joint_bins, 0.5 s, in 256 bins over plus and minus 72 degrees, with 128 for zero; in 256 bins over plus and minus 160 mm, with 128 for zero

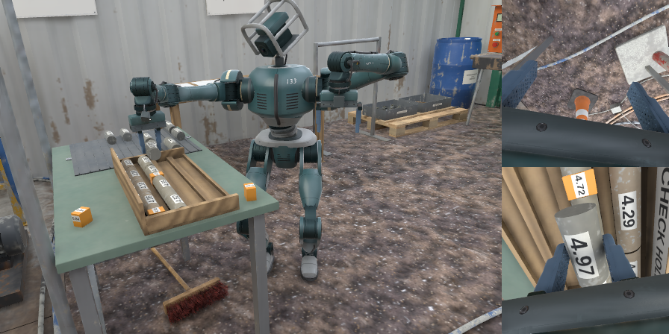R joints 96 40 -76 54 -97 107 -25, 581 -364 116, -1 -2 -100, 63 -77 0, 42. L joints 121 46 -106 91 111 -97 43, 479 251 164, 0 0 -100, 0 100 0, 110. Torso joints 242. Base. Camera 1686 241 507, -91 -22 -37, -21 98 -5

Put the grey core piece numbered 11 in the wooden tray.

126 111 126 111 126 123 129 74 128 128 128 128 128 128 128 255 128 128 128 128
